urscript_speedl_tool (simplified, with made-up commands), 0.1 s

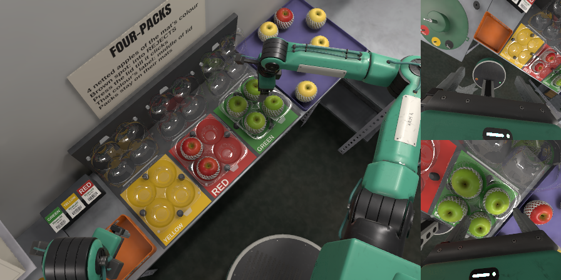R 164 1080 565, -6 100 5, 1 -5 100, 94. L -212 787 0, 0 100 0, 40 0 92, 110. Base. Camera 1193, 0 95 32, 100 0 0

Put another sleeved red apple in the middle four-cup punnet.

right: speedl(in_tool([-0.096, 0.207, 0.014, -0.03, -0.02, 0.02]), a=5)
right: rq_move(37)
left: speedl(in_tool([0.000, 0.000, 0.000, 0.00, 0.00, 0.00]), a=5)
left: rq_move(0)
set_base([0.000, 0.000, 0.00])
